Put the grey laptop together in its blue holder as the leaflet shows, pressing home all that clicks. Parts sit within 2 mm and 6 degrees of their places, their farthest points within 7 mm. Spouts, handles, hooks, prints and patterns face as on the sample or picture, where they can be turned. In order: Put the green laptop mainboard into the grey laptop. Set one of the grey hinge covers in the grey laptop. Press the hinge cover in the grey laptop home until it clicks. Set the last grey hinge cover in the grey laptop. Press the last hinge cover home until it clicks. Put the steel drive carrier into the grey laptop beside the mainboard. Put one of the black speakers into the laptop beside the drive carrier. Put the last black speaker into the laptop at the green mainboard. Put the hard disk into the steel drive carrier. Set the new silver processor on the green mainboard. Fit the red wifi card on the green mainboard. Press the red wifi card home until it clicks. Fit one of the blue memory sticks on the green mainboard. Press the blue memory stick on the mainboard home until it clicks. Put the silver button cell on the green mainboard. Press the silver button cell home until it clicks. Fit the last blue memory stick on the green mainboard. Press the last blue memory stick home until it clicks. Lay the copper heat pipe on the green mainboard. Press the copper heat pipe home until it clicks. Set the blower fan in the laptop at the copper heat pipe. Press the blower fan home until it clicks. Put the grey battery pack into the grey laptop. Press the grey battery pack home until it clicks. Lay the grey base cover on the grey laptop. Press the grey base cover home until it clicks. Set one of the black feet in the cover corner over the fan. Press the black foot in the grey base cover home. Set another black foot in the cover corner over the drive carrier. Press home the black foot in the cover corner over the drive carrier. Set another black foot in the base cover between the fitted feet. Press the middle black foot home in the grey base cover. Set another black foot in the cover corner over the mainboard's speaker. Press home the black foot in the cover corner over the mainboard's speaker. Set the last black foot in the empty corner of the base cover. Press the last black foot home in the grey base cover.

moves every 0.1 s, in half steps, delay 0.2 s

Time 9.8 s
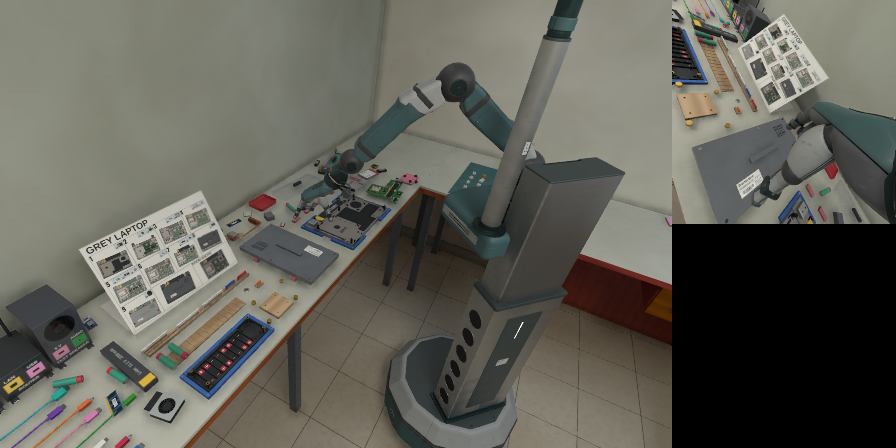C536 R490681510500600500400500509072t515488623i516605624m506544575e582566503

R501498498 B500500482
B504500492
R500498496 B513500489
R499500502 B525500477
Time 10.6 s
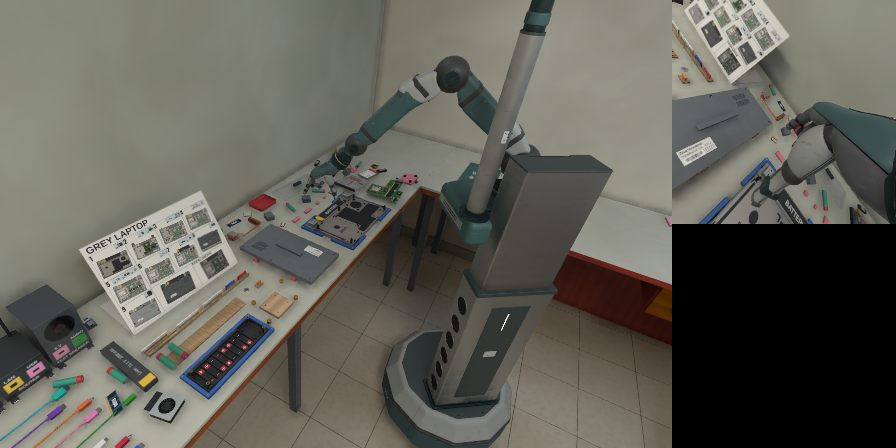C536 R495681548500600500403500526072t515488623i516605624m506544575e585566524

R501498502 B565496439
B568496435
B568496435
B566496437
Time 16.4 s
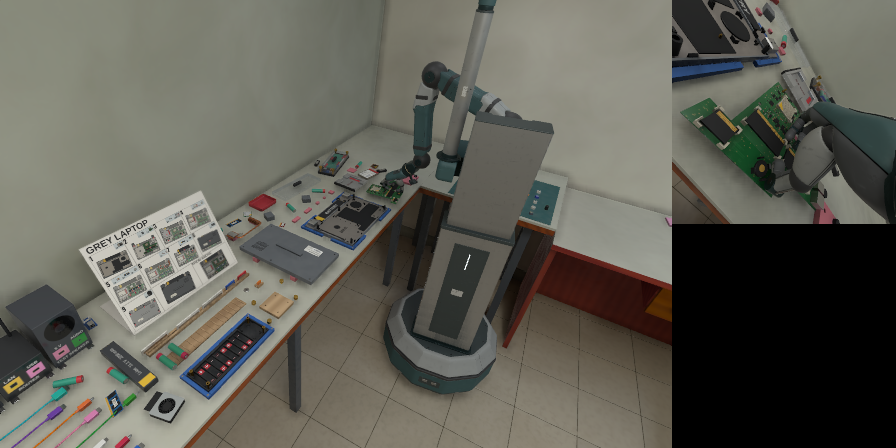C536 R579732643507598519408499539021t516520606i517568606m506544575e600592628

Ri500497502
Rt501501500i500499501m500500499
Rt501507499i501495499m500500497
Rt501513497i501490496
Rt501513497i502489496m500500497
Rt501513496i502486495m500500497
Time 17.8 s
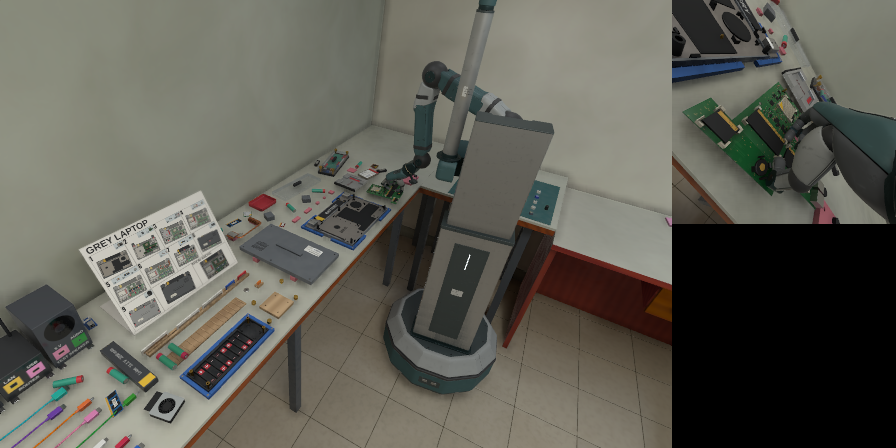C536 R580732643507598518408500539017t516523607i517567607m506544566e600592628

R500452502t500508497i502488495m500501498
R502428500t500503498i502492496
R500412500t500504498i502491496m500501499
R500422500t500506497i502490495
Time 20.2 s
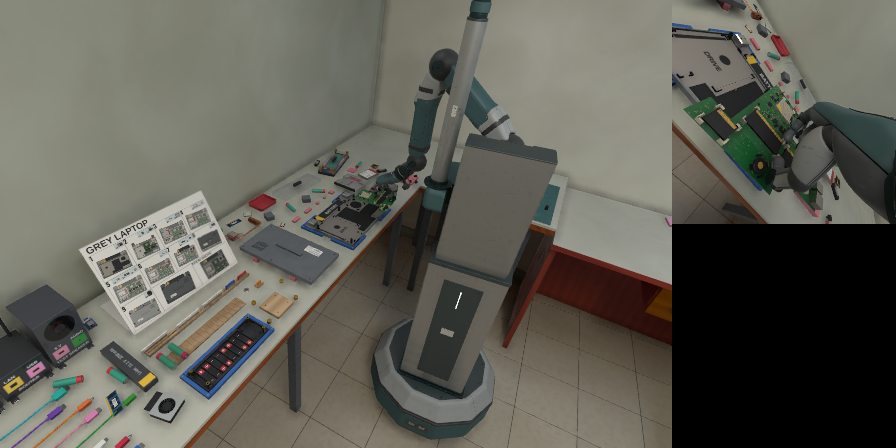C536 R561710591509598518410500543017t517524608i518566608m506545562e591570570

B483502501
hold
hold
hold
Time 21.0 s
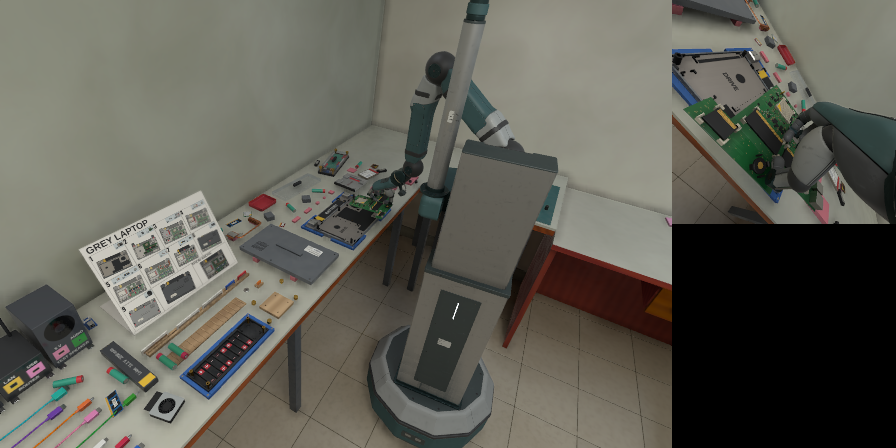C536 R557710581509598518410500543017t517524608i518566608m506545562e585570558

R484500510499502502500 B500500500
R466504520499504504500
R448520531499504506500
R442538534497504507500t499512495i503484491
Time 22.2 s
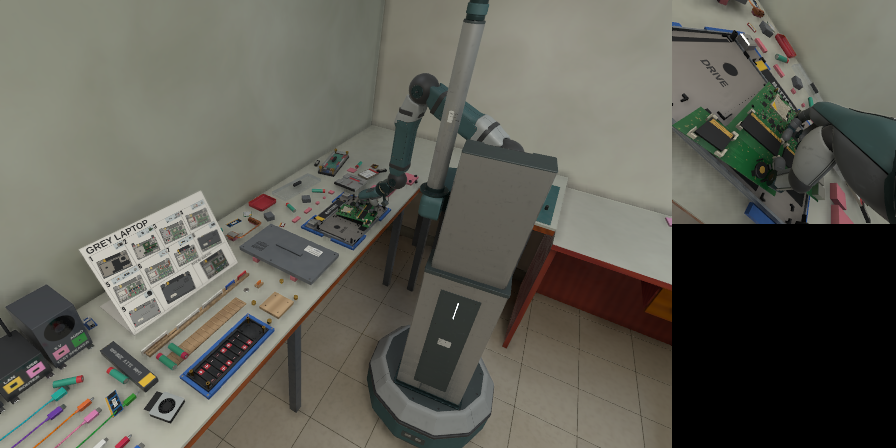C536 R543727589504599516412496547017t515524608i521566609m506545562e576588564

R500502502499504502500
R500506502495508505500
R502510500492514508500t502512495i500484491
R502510500492516508500
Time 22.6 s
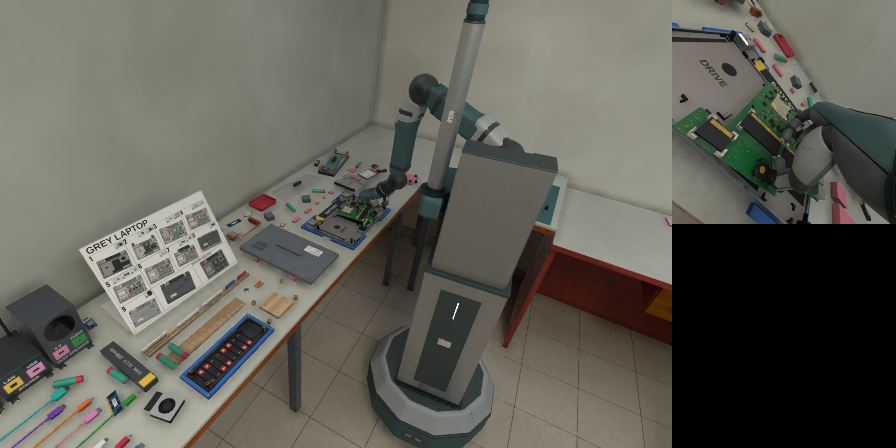C536 R544728589503599515413495549017t515524608i521566609m506545562e576588564

R502508501493512506500
R500506502495508505500
hold
hold
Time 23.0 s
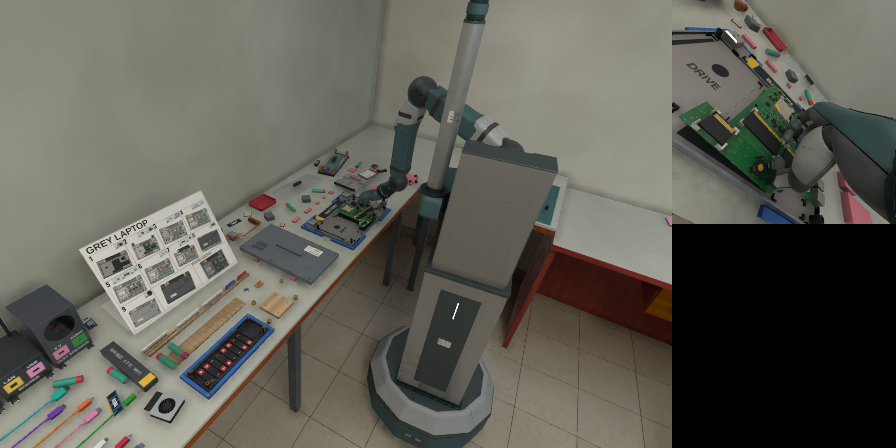C536 R544730589499600510418494557017t516524608i519566608m506545562e576591565

R501500498500500500500
hold
hold
R500498500
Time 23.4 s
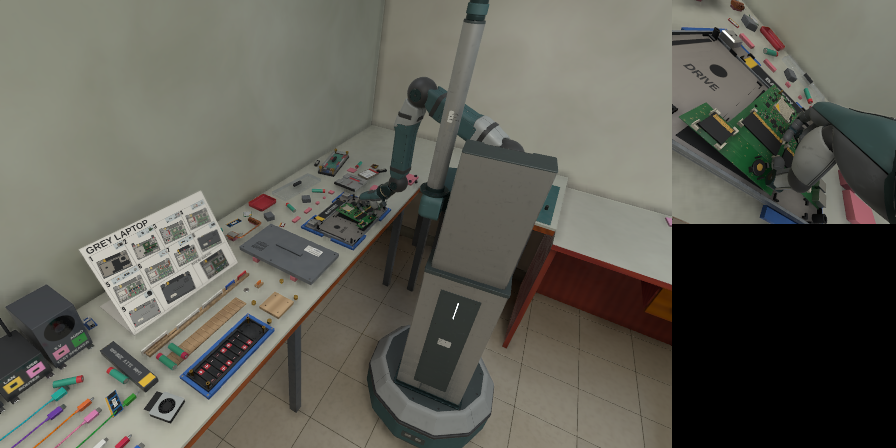C536 R544730589498600509419493558017t517524608i519566608m506545562e576591566

R500498500500498498500
R500498500503492493500
R500498498504488489500
R498496499504488489500
R498496499503492493500
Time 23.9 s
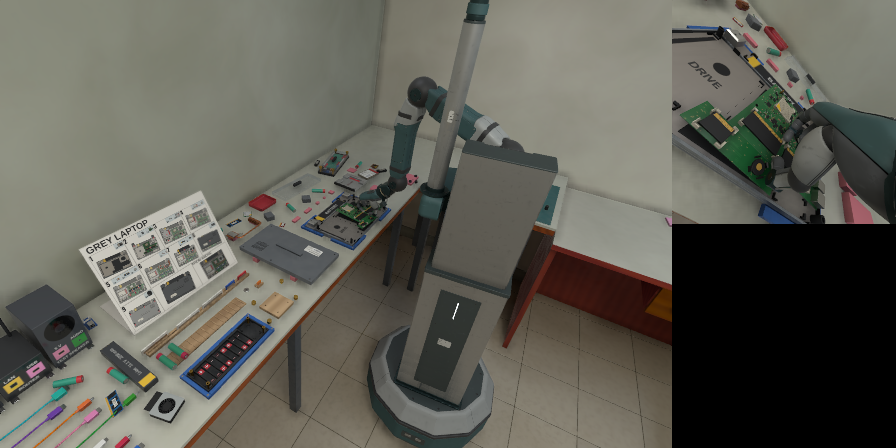C536 R544730589501599510417495555017t517524608i519566608m506545562e576591565

R498498500501496498500
hold
hold
hold
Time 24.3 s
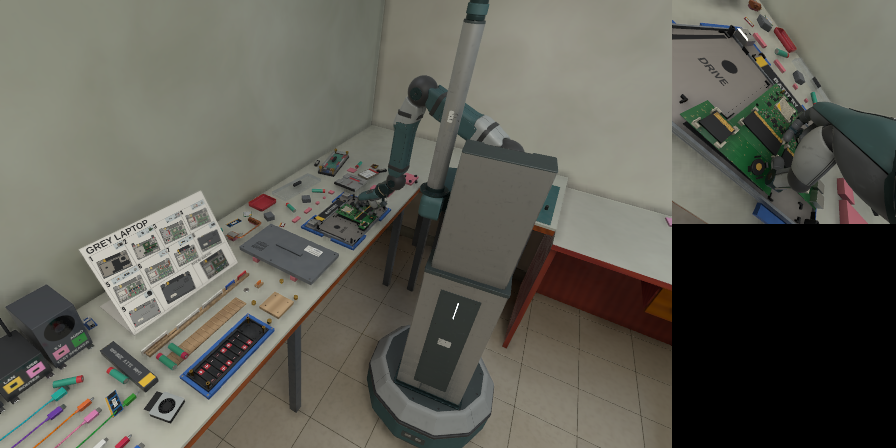C536 R543730589505599512414498551017t517524608i519566608m506545562e576590565

R502498500500498498500
R502498500501496496500
R500498500
hold
hold
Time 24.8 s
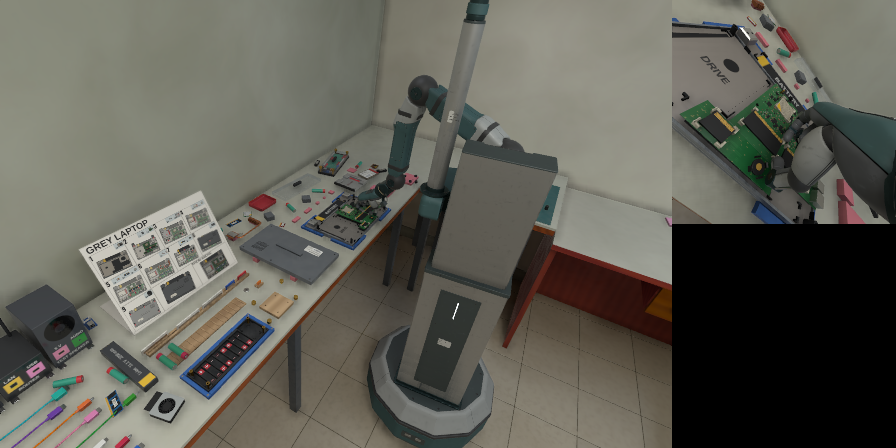C536 R544730589506599512413500549017t517524608i519566608m506545562e576590565

R500506498
R500512498
R500512500
R500510500
R502506500
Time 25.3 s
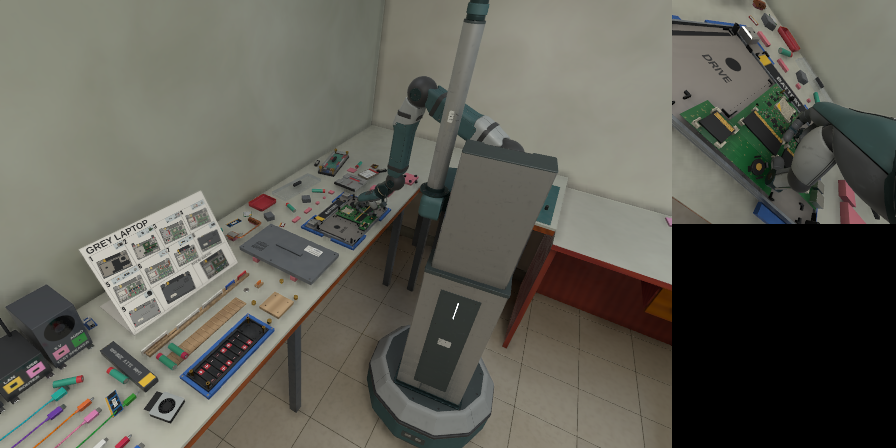C536 R544731589506599512413500549017t517524608i519566608m506545562e576591565

R500502500500500500500
hold
hold
Rt500506498i500492496
Rt500499500i500499500
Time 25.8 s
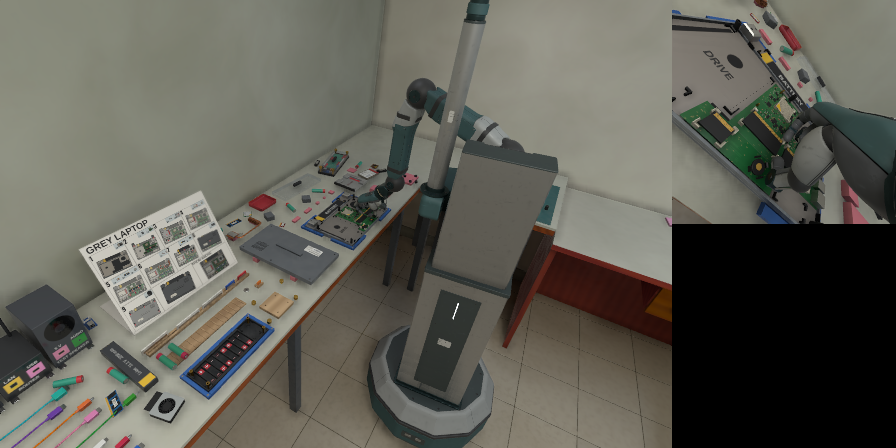C536 R544733589507599512413500549017t517524608i519566608m506545562e575592565

Rt500498500i500502500
Rt500495501i501504500
Rt499491501i499511500m500499503
Rt498493499i498511499m500499507
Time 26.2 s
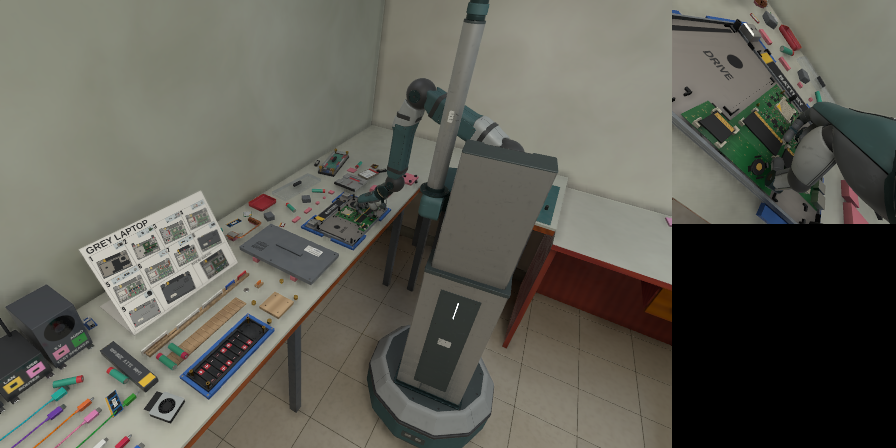C536 R543733589507599512413500549019t517522608i518567608m506545562e575592565

Rt498498498i498506499m500498507
Rt500501498m500499507
R500500500t501502499i499500500m500500505
Rm500501504
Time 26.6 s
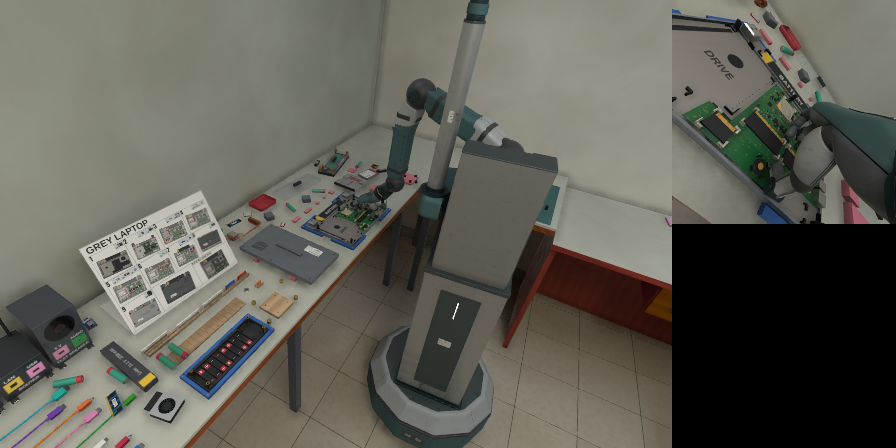C536 R544733589507599512413500549029t515516607i517577607m506543569e575592565

hold
hold
R500490500t500499500i500502500
R500478500
R500462500
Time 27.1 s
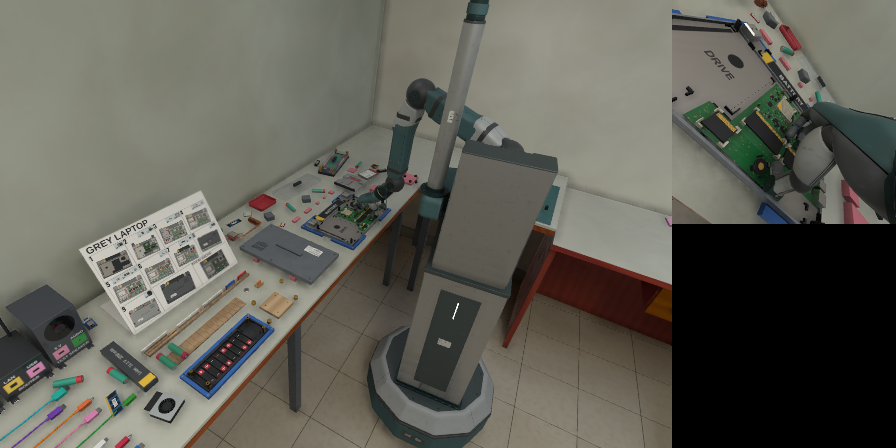C536 R544733589507599512413500549028t516517607i516577607m506544574e575592565

R498446500498502500500t500499500
R486430510495508505500
R474424521492516510500t500501500
R460442530492522516500t500503500i500497500
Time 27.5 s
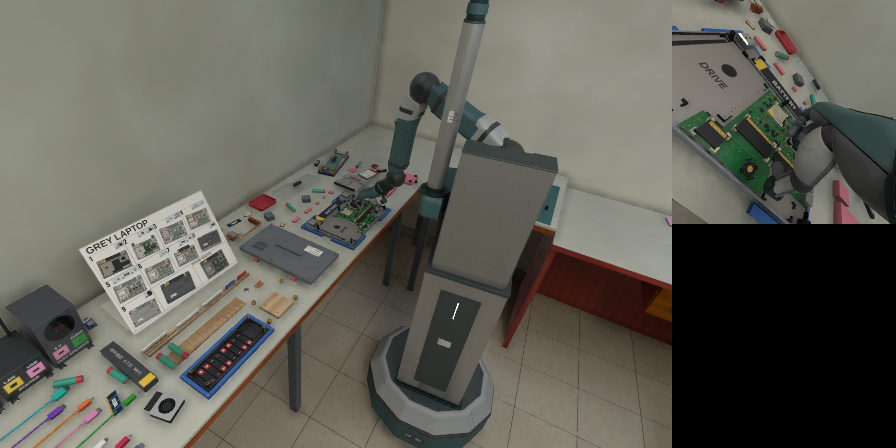C536 R543725589506599511413500550030t516516607i516578607m506544574e577585563

R453468536488526519500t500502499
R449490537488528519500t500502500
R449498537487528522500t500500499
R449500537487526522500t500499500
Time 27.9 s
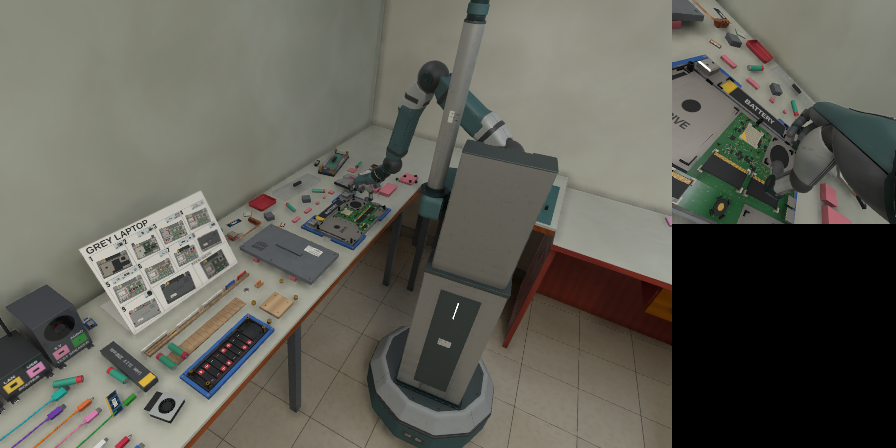C536 R535713594497600505422495562027t516518607i516576607m506544574e581578561

R451500536489526521500
R451500536487526522500
R451502534487526522500
R449500535487524524500
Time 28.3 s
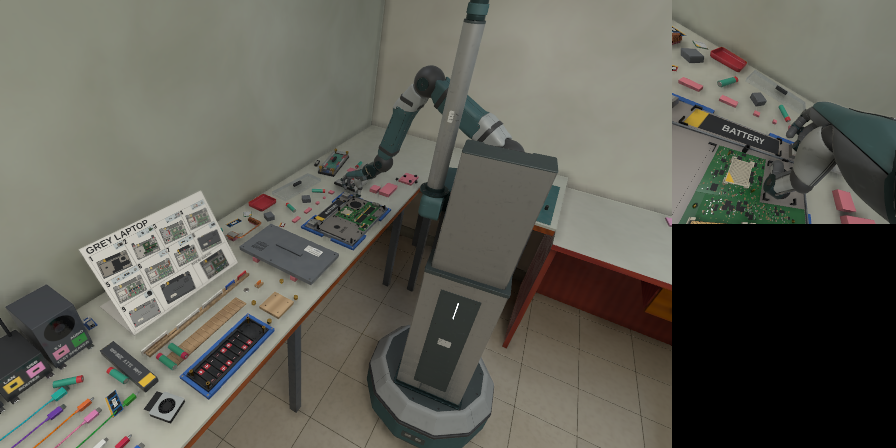C536 R524713602482598497437491577027t516518606i516576607m506544574e579582563

R449500537487524524500t500501500
R451502536487524522500
R451502536485524524500
R451502536485524524500
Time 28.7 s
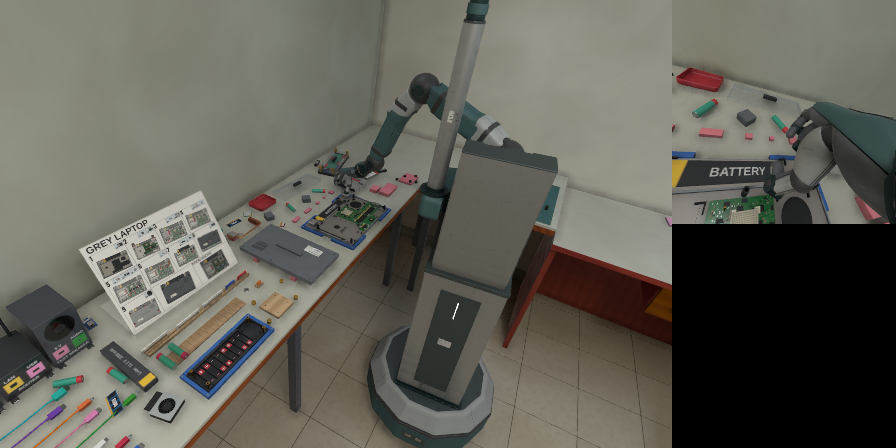C536 R512713609465593492454491588027t516518606i516576607m506544574e577589565

R451504536485522524500
R453510534485522522500
R456520531487520522500
R469528524492514516500
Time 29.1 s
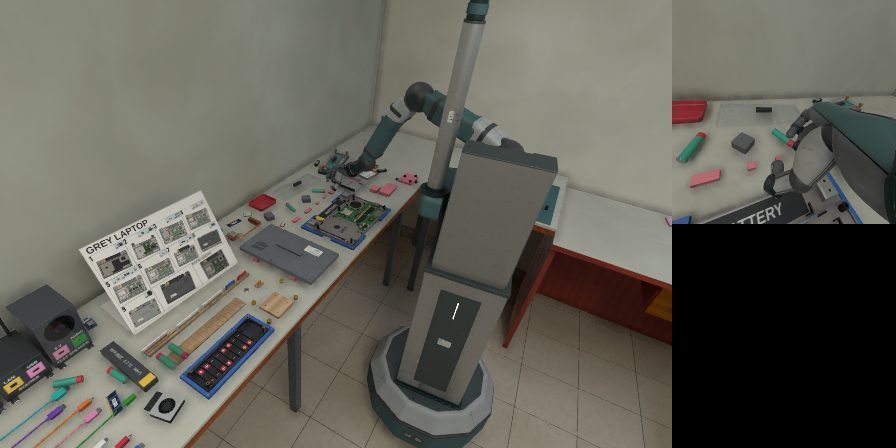C536 R500713617449585489471495596026t516519606i516576607m506544574e574597566

R483532514496508509500
R496522507
hold
hold
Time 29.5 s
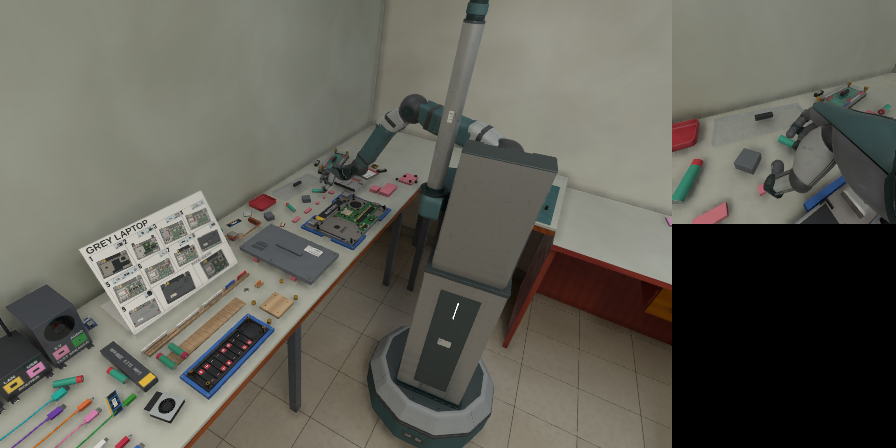C536 R493719621438578489481500598026t516519606i516576607m506544574e572607568

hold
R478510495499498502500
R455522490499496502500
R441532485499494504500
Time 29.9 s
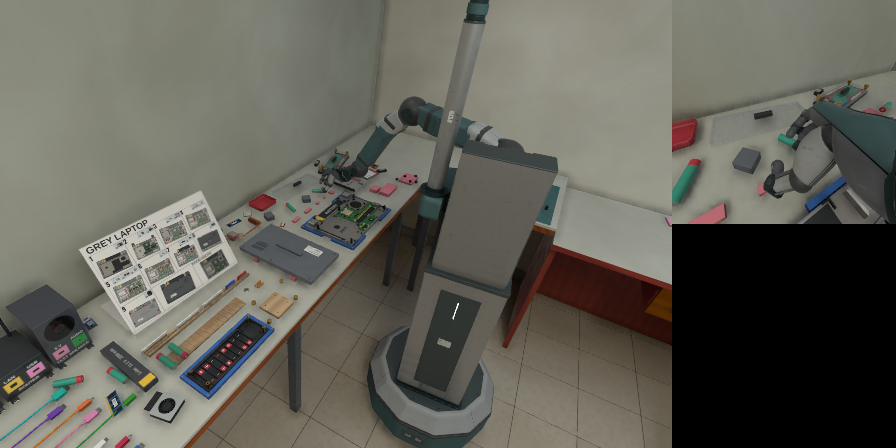C536 R492720622438577489482500598026t516519606i516576607m506544574e572608568

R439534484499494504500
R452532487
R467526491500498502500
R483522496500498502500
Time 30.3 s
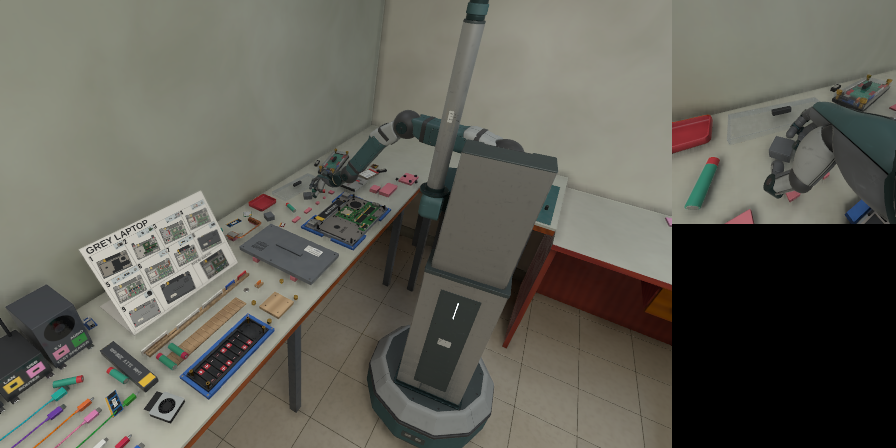C536 R480726618436576485478500598026t516519606i516576607m506544574e568619565

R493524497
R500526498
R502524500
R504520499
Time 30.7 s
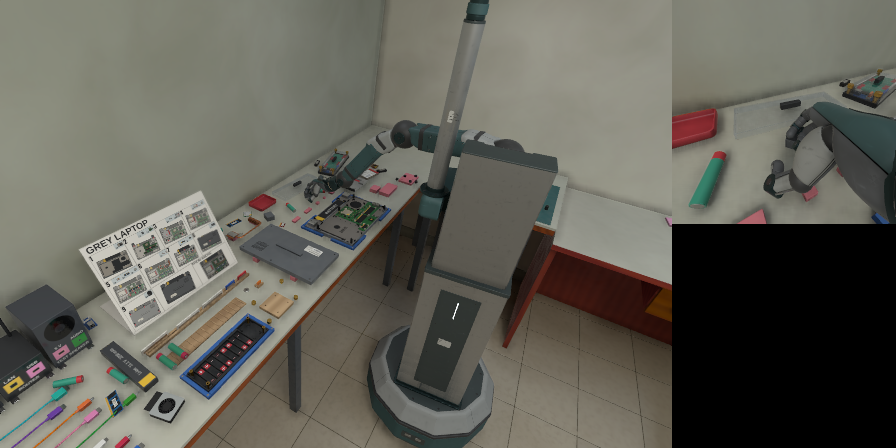C536 R476731618436575485477500597026t516519606i516575607m506544574e567628564

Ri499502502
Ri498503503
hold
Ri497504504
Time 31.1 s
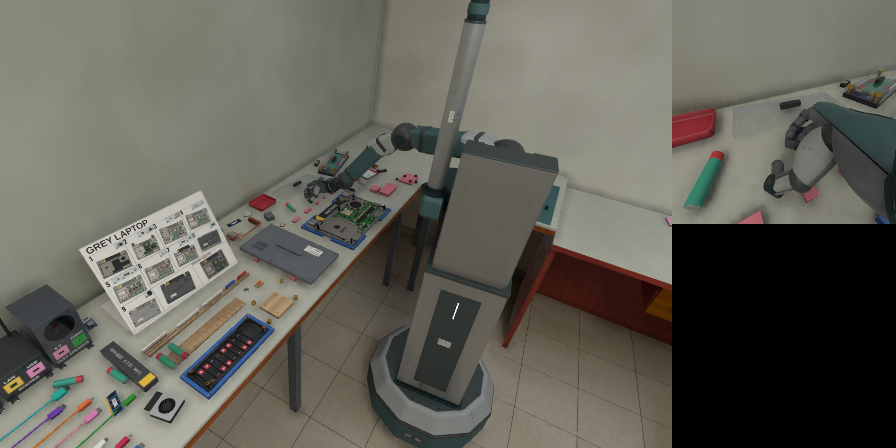C536 R477732618435575486477498597025t516519606i518573605m506544574e568630564

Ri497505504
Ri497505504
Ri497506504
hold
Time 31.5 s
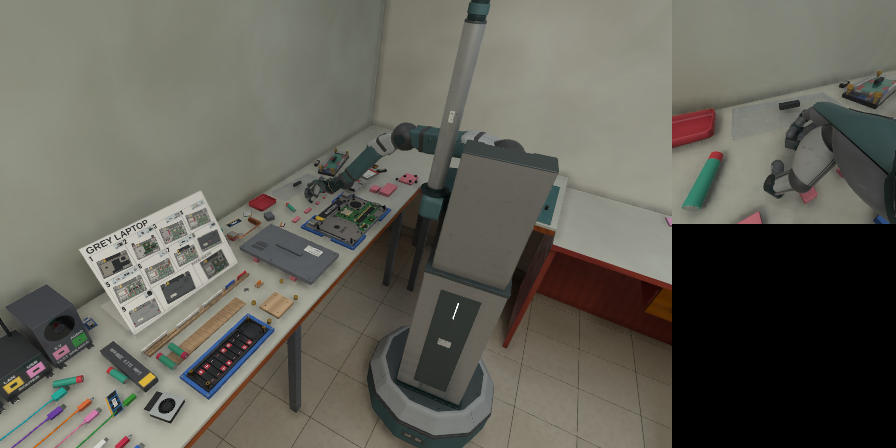C536 R477732619435575486477498597025t516519606i517574606m506544574e568630564

Ri497506505
R501516494i496507505
R503502495
R505486497i497508504
R514474505498502499500
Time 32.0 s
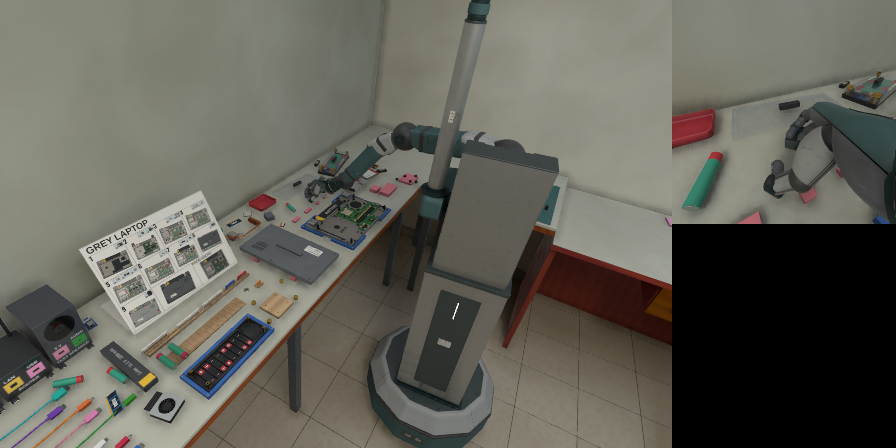C536 R477732619435575486477498597025t516519606i517574607m506544574e568630564

R524464515500504498500i498502500
R539464528501504498500i501496497
R552468539503506497500i501495497
R560474543505506497500i501495497
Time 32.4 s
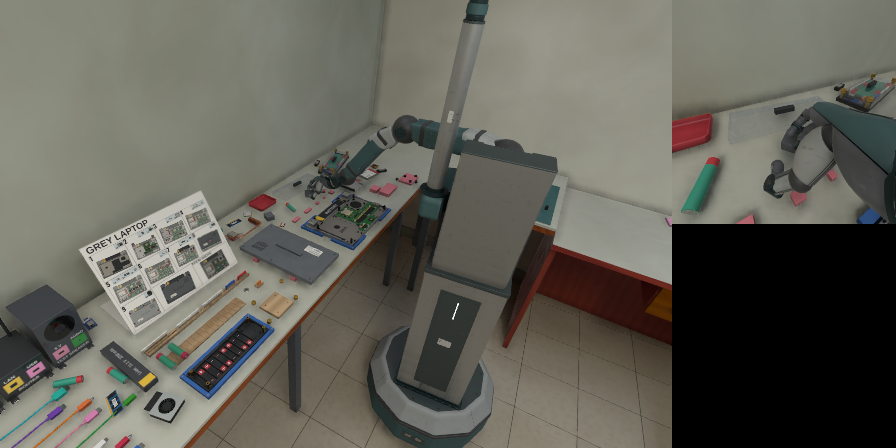C536 R480727620436576487478499598029t516519606i515581611m506544574e568622566

R557476542505506495500
R548480536503506495500
R533486525501504498500
R518494514
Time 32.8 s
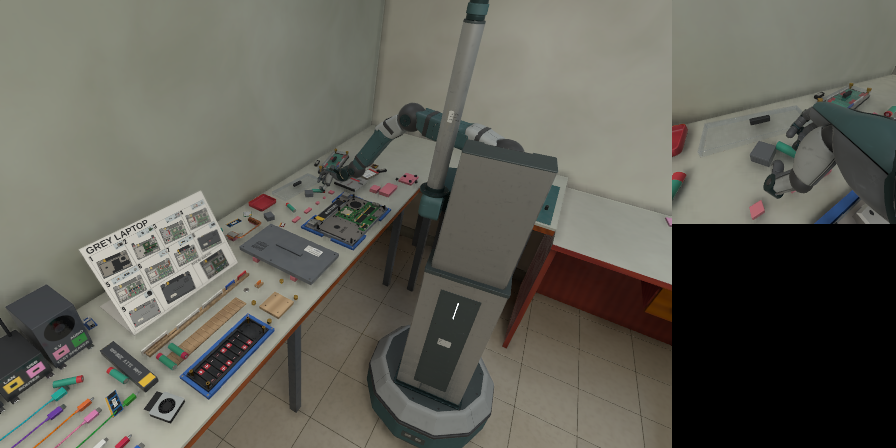C536 R492721629437578492483496598026t516518606i516576607m506544574e573613570

R505498505
hold
hold
R502486500
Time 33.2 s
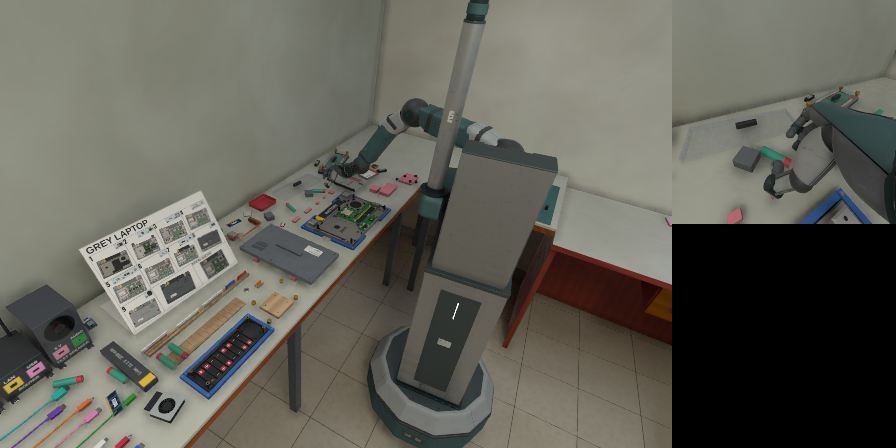C536 R496719632438578494485496599026t516518606i516576607m506544574e575611572

R502474500
R500470500
R500474500
R500486500
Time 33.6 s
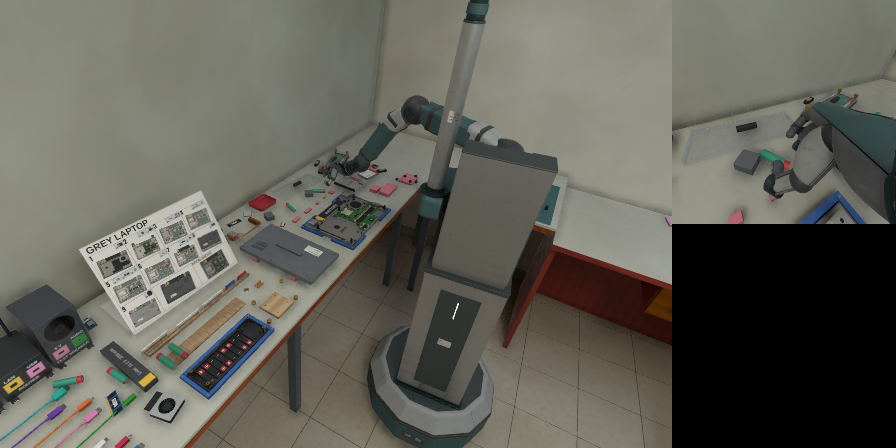C536 R496716632438578494485496599026t516518606i516576607m506544574e575608572

hold
hold
B501500501
B507500506
B519500516
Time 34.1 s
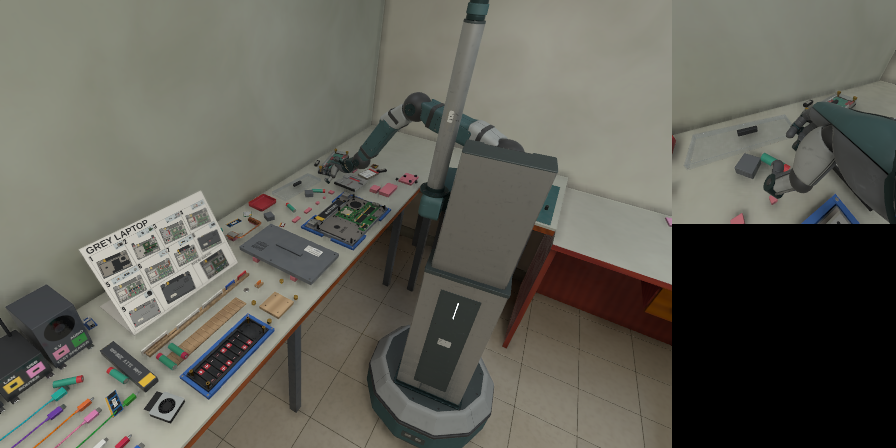C536 R496713633438578494485496599026t516518606i516576607m506544574e575605571

B532501528
R500500502 B544502539
B554502547
B560503551
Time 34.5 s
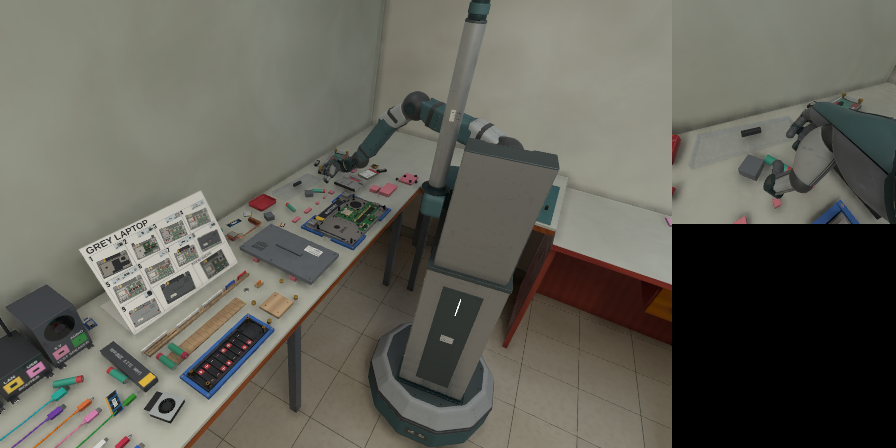C536 R493713633439578491480496598026t516518606i516576607m506544574e575605575

B564503555
B564503555
R498500498 B560503551
B553502547
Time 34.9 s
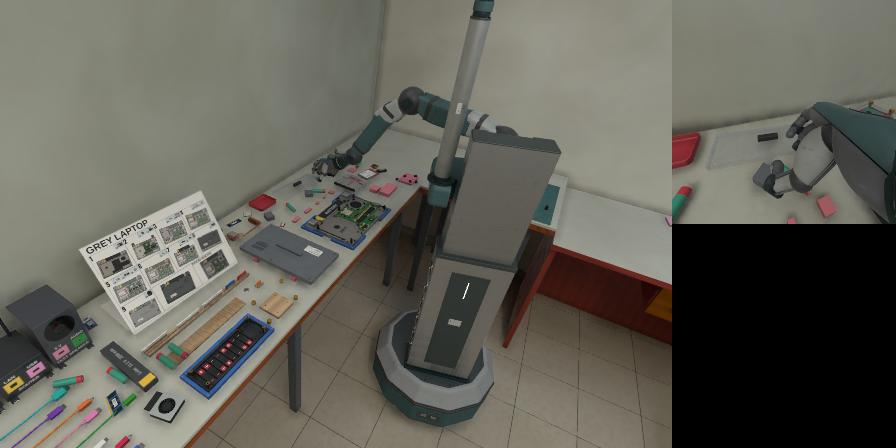C536 R483713634441578482466496594026t516518606i516576607m506544574e573605589

R500500498 B544502538
B533501529
B520501517
R502498500
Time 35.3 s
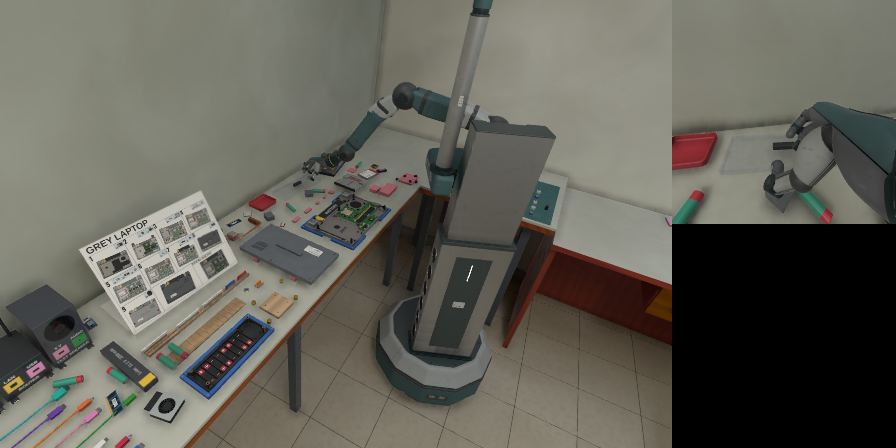C536 R474713634444578473453496588026t516518606i516576607m506544574e569605602

hold
hold
hold
hold
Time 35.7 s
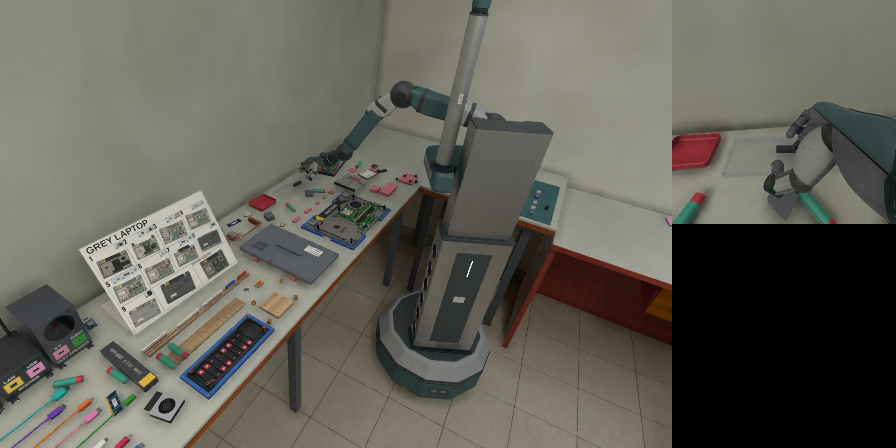C536 R472713634445578472450496587026t516518606i516576607m506544574e568605605

R502498498506494497500t500498500i500502500
R503498496513488494500
R502498498517484490500
R502498498522480487500
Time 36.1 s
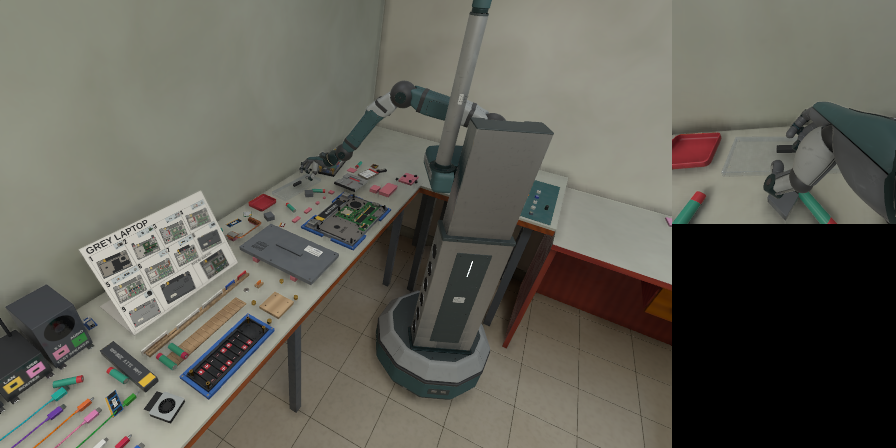C536 R472713634446579473449495586027t516518606i516576607m506544574e568605605

R503498496524478485500
R505498495524476485500
R505498495524476487500
R504498497524476487500
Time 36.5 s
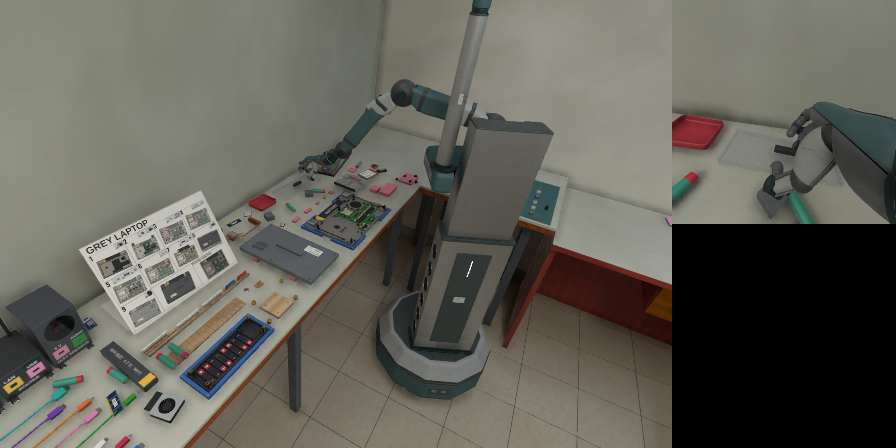C536 R473713633457587479437487576029t516517607i516577607m506544574e568604604

R503498496524476487500
R503498496524476487500
R505498495524476487500
R505498495524476487500
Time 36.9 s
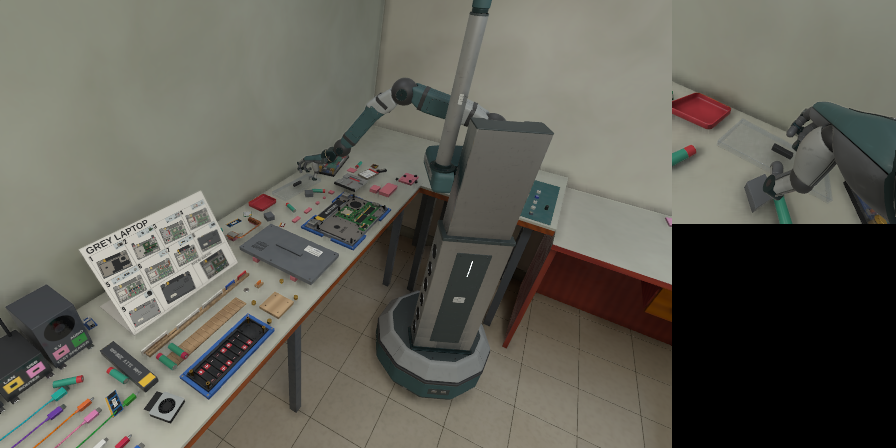C536 R474713633468594489423482561029t516517607i516577607m506544574e568602604

R505500495524476487500
R505500495524474487500
R505498495524474487500
R505498495522476487500
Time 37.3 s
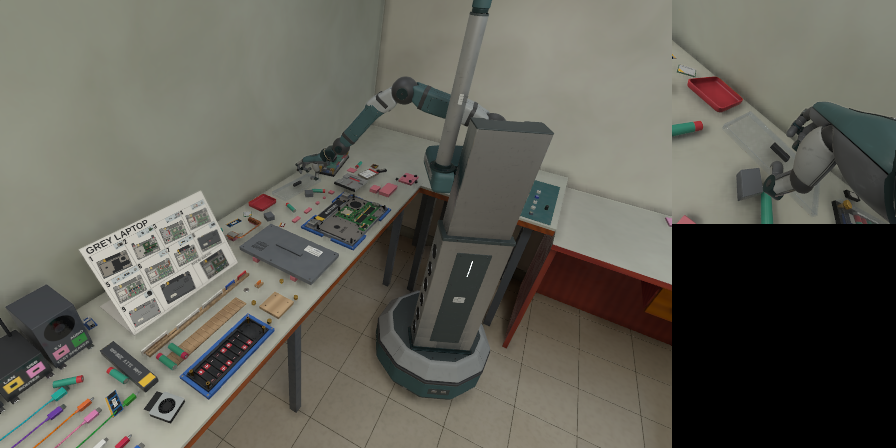C536 R476713633479598501412480543029t516517607i516577607m506544574e568601603

R505500495522476487500
R505500495522474487500
R505500495522474489500
R505500495522474489500
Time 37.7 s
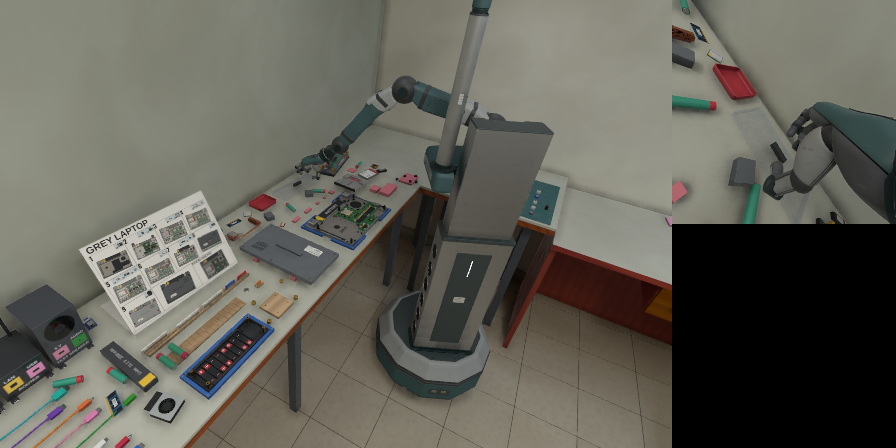C536 R477713632487598515404484522029t516517607i516577607m506544574e568600602

R507502495522474489500
R507504495522474489500
R507510495522474489500
R504516497520476489500
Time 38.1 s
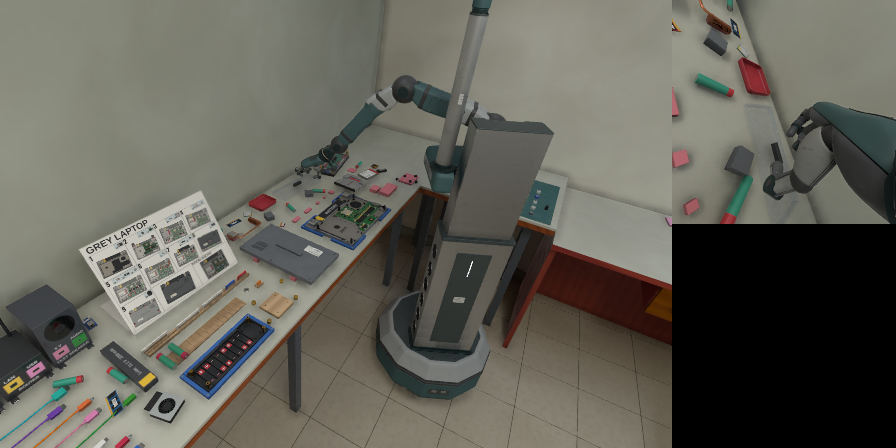C536 R478713632491595529400490501029t516517607i516577607m506544574e568599601

R504524499515482492500
R502526498509488495500
R502518498
hold
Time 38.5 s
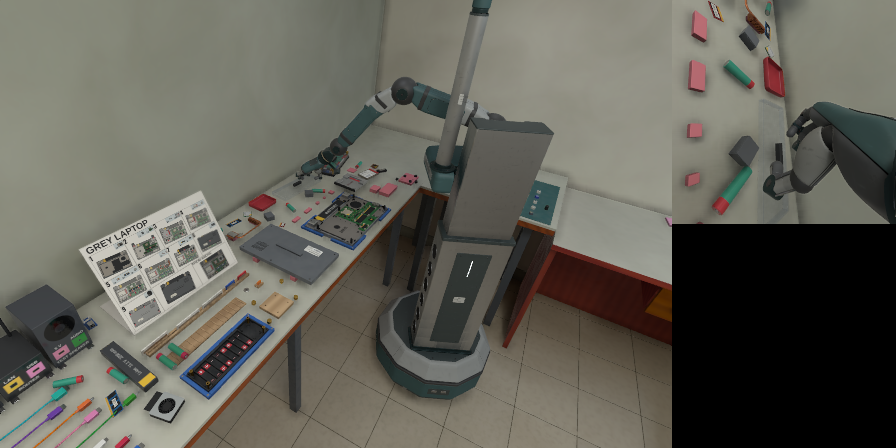C536 R479716631492591540401499483029t516517607i516577607m506544574e567601600

hold
hold
R500520500
R500542500
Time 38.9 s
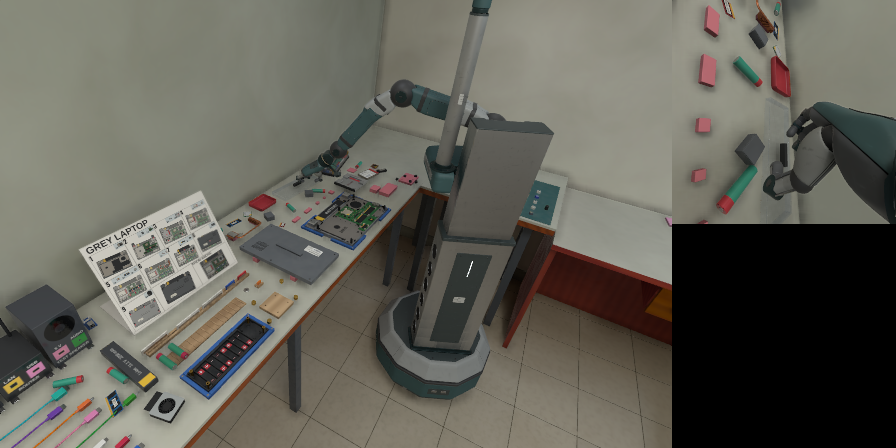C536 R480719631492591542402500481029t516517607i516577607m506544574e567603600

R500548500
R498538502
R500530500
R502528500
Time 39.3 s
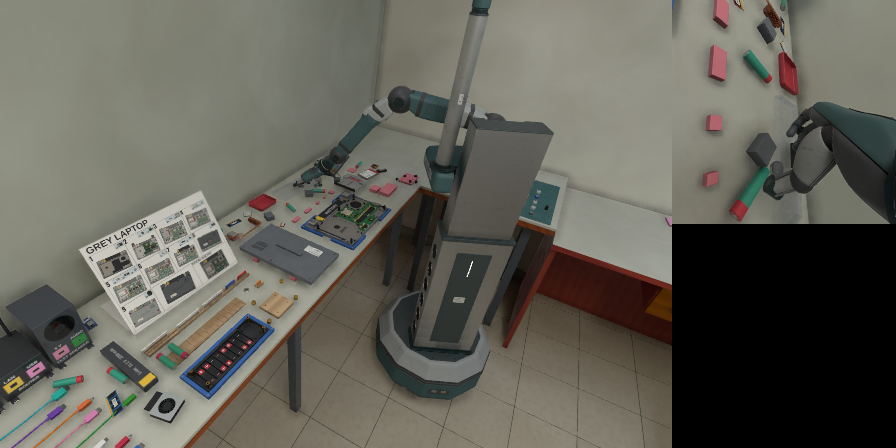C536 R479726631492591542402500481029t516517607i516577607m506544574e566609600

R500526500
R500522500
R502514498
hold
